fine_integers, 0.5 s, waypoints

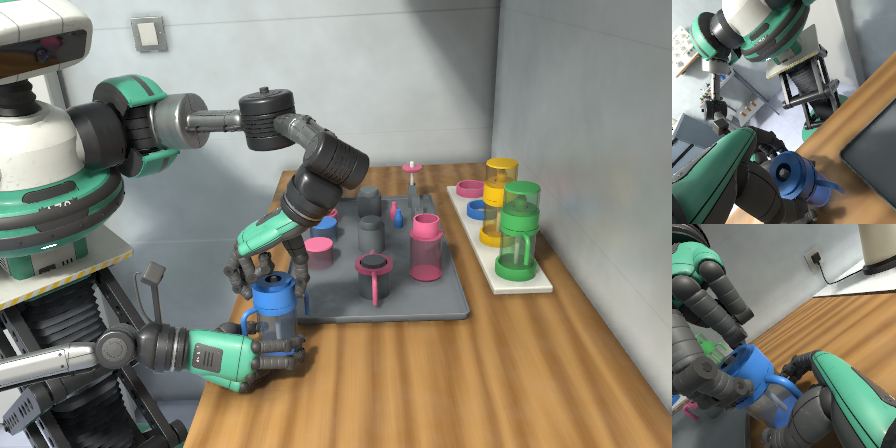R 545 111 34, -2 94 -34, 100 2 0, 61, tips 16 4 124, 24 80 125, 6 81 125, -10 42 58, -22 41 52. L 536 114 113, 0 -1 -100, 87 50 -1, 58, tips 19 -9 124, 23 -83 125, 4 -80 125, -10 -43 56, -22 -42 51. Base. Camera 1083 -320 516, -63 66 -41, 74 67 -5
54479,11132,3436,-14384,-14765,-10141,6104,1573,441,12405,2411,7997,12497,606,8092,12498,-1026,4211,5754,-2196,4091,5232,53626,11392,11326,15693,27157,-174,5764,1940,-917,12448,2259,-8313,12547,411,-8049,12528,-1017,-4277,5558,-2192,-4197,5076,0,0,0

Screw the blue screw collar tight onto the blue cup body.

54562,9269,3721,-14366,-14768,-10126,7431,1517,179,12397,2414,9038,12496,608,9054,12497,-1024,4127,6333,-2128,3948,6103,53664,11414,11622,15898,27007,-122,6788,1598,-521,12451,2353,-8866,12553,622,-8824,12529,-1004,-3970,6360,-2075,-3849,5703,46,35,1
